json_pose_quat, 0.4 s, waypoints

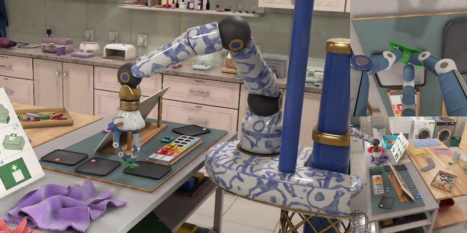R 390 301 80, -1 0 -100, 83 -55 -1, 12, tips 0 -19 147, 7 5 146, -12 7 145. Base. Camera -315 1576 608, 39 -88 -26, -91 -41 4
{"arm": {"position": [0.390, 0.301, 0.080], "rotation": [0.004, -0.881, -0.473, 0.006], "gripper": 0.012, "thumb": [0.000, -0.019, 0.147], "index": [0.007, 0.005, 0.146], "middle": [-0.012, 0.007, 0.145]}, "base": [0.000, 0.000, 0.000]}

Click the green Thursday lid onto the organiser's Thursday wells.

{"arm": {"position": [0.386, 0.207, 0.088], "rotation": [0.005, -0.885, -0.466, 0.007], "gripper": 0.000, "thumb": [0.000, -0.007, 0.141], "index": [-0.004, -0.003, 0.137], "middle": [-0.001, 0.000, 0.138]}, "base": [0.000, -0.001, 0.001]}
